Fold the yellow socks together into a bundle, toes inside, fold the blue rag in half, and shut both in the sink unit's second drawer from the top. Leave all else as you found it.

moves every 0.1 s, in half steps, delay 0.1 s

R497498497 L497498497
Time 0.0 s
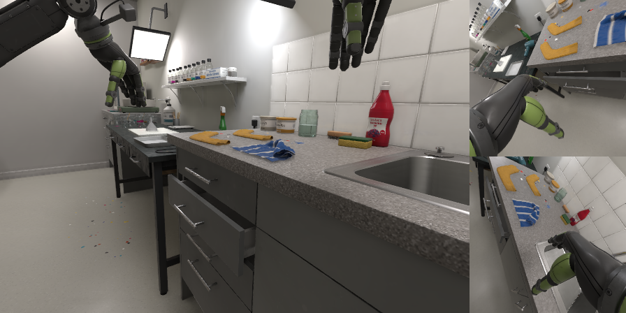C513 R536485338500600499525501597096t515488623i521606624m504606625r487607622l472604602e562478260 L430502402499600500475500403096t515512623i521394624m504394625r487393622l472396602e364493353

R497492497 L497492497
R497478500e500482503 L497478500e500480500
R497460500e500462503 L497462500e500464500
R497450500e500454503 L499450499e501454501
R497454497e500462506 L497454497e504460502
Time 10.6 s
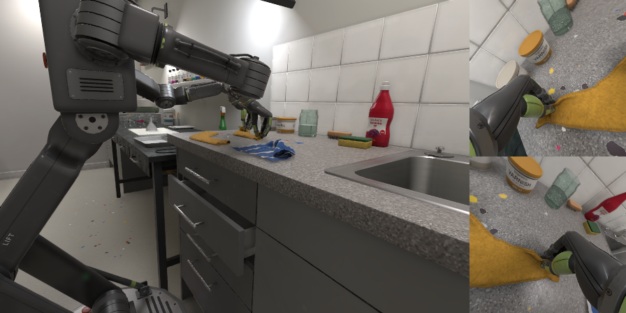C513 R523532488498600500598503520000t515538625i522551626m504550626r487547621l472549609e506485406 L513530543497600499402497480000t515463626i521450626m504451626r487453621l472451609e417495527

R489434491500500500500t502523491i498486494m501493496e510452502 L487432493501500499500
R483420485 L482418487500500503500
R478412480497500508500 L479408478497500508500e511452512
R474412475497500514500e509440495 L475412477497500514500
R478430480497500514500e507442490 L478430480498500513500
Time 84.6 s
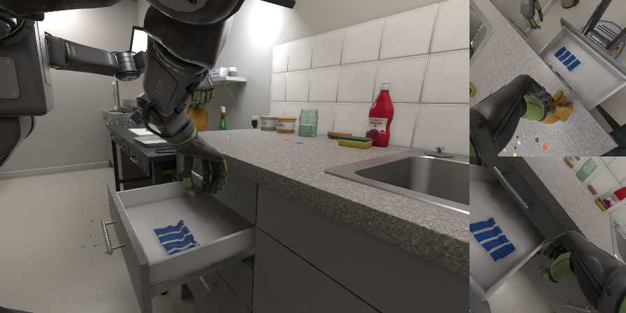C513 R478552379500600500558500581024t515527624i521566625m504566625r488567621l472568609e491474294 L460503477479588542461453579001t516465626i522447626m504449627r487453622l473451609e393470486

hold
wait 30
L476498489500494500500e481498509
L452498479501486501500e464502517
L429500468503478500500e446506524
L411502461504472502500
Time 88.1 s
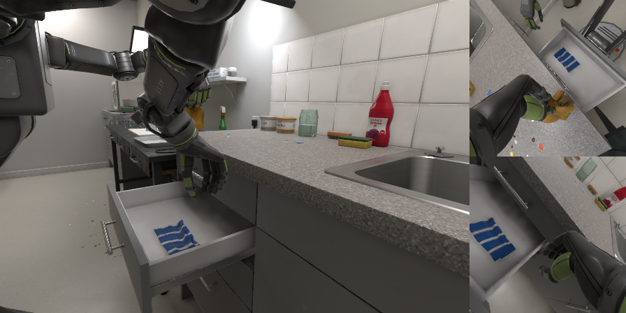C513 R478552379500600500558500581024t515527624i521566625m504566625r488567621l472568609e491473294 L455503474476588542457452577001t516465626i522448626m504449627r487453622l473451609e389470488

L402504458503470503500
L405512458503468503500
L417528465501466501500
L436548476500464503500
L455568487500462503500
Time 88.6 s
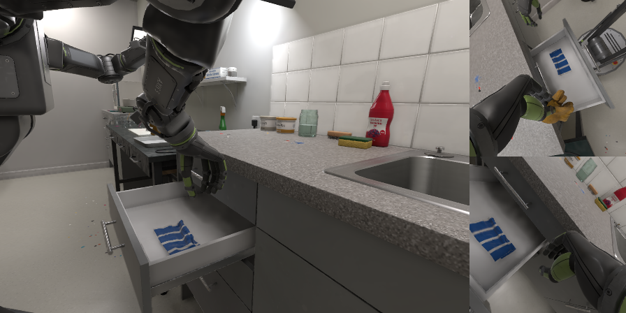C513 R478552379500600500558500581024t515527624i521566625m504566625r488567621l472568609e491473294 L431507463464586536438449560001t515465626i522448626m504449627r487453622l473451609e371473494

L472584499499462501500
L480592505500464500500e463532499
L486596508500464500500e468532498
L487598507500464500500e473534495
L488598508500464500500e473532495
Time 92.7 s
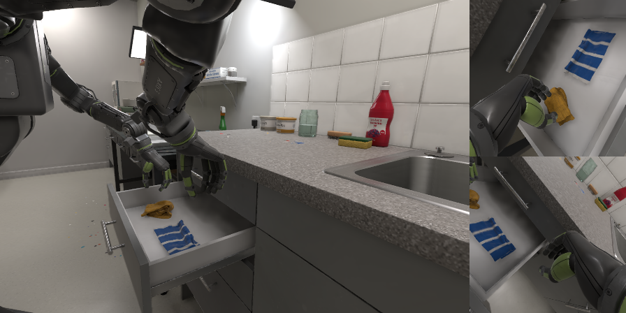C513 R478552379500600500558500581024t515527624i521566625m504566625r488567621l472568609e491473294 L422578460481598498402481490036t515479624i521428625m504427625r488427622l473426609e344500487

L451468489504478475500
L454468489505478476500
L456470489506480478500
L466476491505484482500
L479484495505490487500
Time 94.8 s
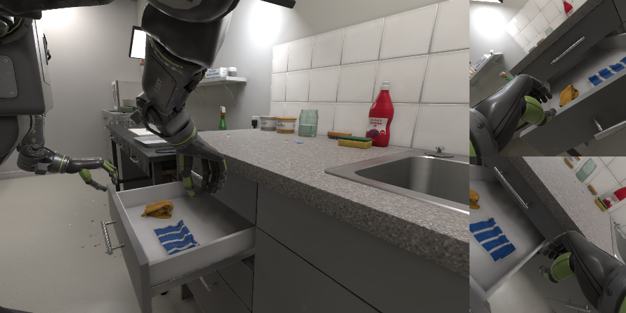C513 R478551379500600500558500581024t515527624i521566625m504566625r488567621l472568609e491473294 L388573444546584529429555455022t515472624i521434626m504435625r488434622l473432609e311503471

L454540469519496471500
L470560477516500476500
L489576488513500482500
L511570506509500489500
L526554519504500496500
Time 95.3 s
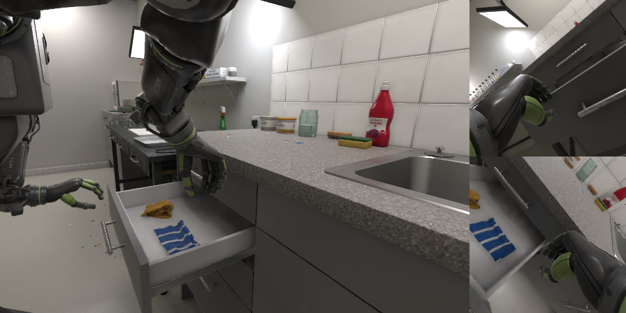C513 R478551379500600500558500581024t515527624i521566625m504566625r488567621l472568609e491473294 L381587438563566542446576463022t515472624i521435625m504435625r488434622l473432609e311519456

L536534526
L542518529
L550506535500500500500
L567502547m500497501
L576500554m500496501e533504526
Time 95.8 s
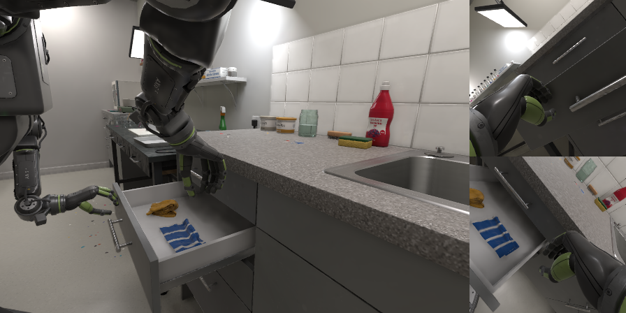C513 R477551379500600500558500581024t515527624i521566625m504566625r488567621l472568609e491473294 L394594447564564543447577465020t515472624i521435625m504437624r488434622l473432609e319525455

L580500556e537504528
L580500556m500495501
L580498556
L579498555m499496501
L579498555
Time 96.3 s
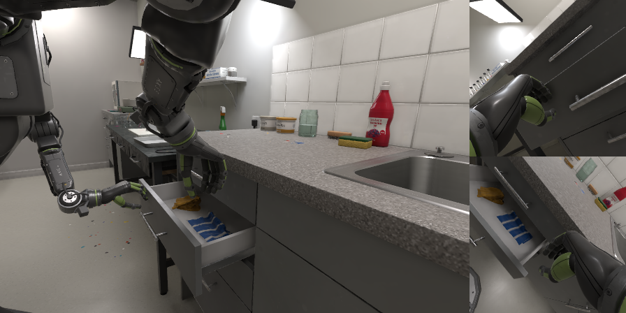C513 R478552379500600500558500581024t515527624i521566625m504566625r488567621l472568609e491473294 L415594462564564543447577464021t515472624i521435625m504435625r488434622l473432609e329527460

L581498553m499496502
L579498555
L578498553
L575498550
L564498541
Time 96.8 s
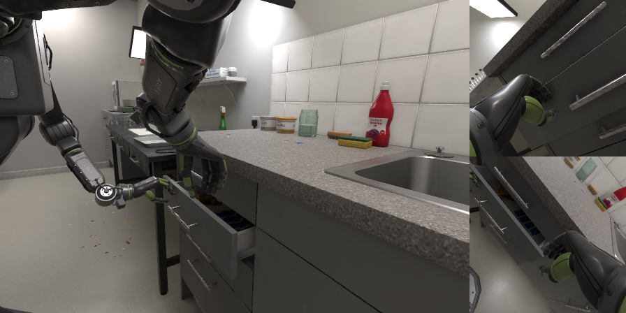C513 R478552379500600500558500581024t515527624i521566625m504566625r488567621l472568609e491473294 L434594475564564543447577465022t515472624i521435625m504434626r488434622l473432609e338529462

L549498534e539502510
L532500522499500501500
L521500513
L514498509m500501499
L514498509m501502499
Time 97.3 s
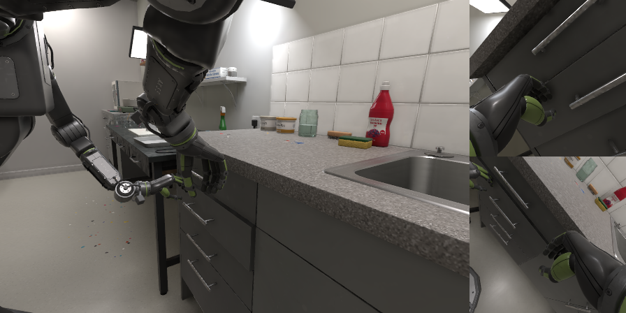C513 R478552379500600500558500581024t515527624i521566625m504566625r488567621l472568609e491474294 L445594482564564543447577464023t515472624i521435625m503432626r488434622l473432609e347530464

L514498509
L514498509
Lm500501500
hold
hold
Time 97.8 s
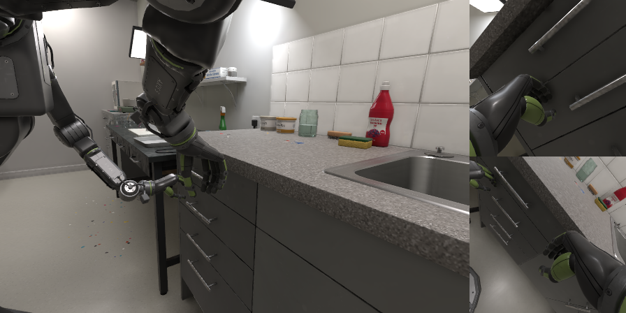C513 R478552379500600500558500581024t515527624i521566625m504566625r488567621l472568609e491474294 L448594484564564543447577464021t515472624i521435625m504436625r488434622l473432609e350530464

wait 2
Lm499497501
Rt500494500i500506500m500506500r500506500l500506500 Lt500506500i500493500m499490501r500494500l500494500
Rt500482500i500518500m500515500r500516500l500518500 L496498498t500518500i500481500m499475500r500485500l500482500
Rt500480500i500520500m500516500r500515501 L490498495t500523500i500477500m499472500r500478500l499480500
Ri500514500m500515500r500514500l501512500 L482492490i500481500m500473499l500485500
L475486485i500484499m500474497r500490500
Rl501502500 L460478475498500504500t500503500i500489499m501481497
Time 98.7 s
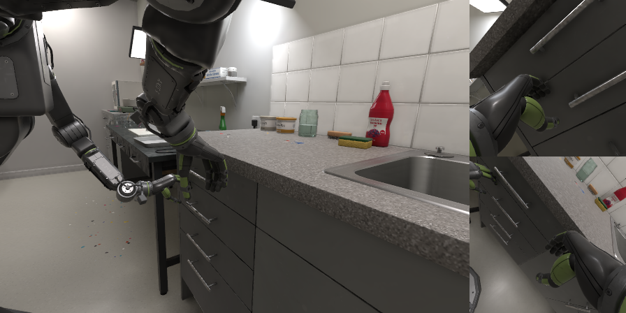C513 R478552379500600500558500581060t515509624i521585626m504583625r488583622l472586609e491474294 L446594482564564543447577464062t515493624i521416626m503414625r488414622l472412609e348530464

Rl500502499 L444468464494500508500i500498500m500499501l500498499
L437458460493500513500i500503500m500510502
L436456459490500515500i500505501m500513503e441456525
Rl500501500 L437456460490500515500l500501500e448454524
L442458462491500514500l500502501e456458520
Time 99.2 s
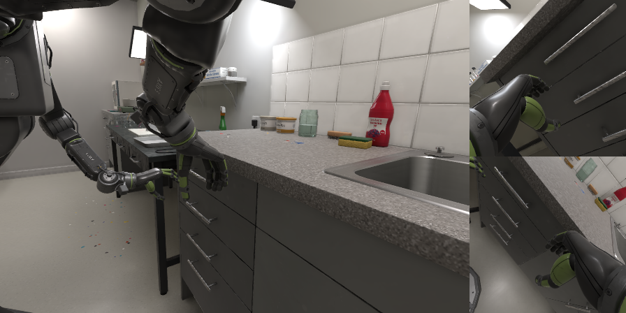C513 R478552379500600500558500581065t515506624i521586626m504587625r488587622l473589609e491474294 L432585473557572539440569460072t515496624i521410625m504407625r488411622l472409608e333522468

L458468471493500510500
L474480481496500507500
L487490493l500499500
hold
hold
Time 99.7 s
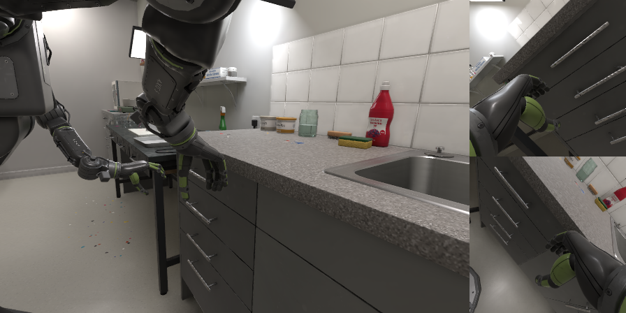C513 R478552379500600500558500581065t515506624i521586626m504587625r488587622l473590609e491474294 L421579466551579535435561456070t515496624i521411626m504410625r488411622l473410609e326515471

L499498499l500499500
hold
R500498497
hold
hold
hold
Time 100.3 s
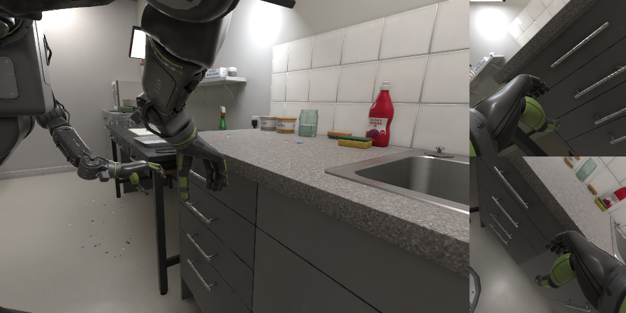C513 R478552379500600500558500581065t515506624i521586626m504587625r488587622l473590609e491473293 L421579466551579535435561456070t515496624i521411626m504410625r488411622l473409609e326515471

hold
hold
hold
hold
hold
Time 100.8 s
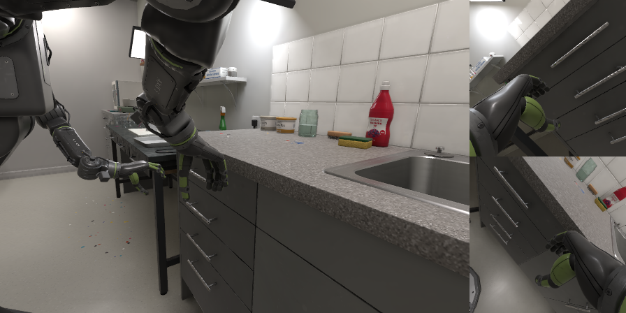C513 R478552379500600500558500581065t515506624i521586626m504587625r488587622l473590609e491473293 L421579466551579535435561456070t515496624i521411626m504410625r488411622l473409609e326515471

hold
hold
hold
hold
hold
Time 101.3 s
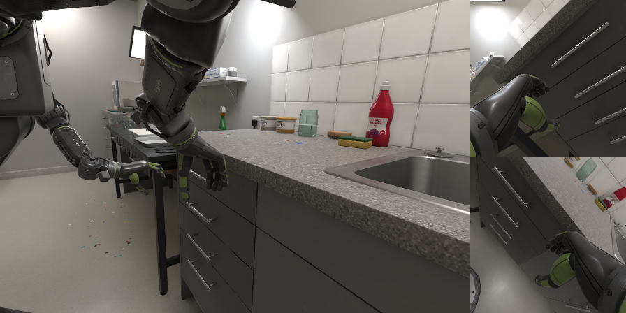C513 R478552379500600500558500581065t515506624i521586626m504587625r488587622l473590609e491473293 L421579466551579535435561456070t515496624i521411626m504410625r488411622l473409609e326515471

done
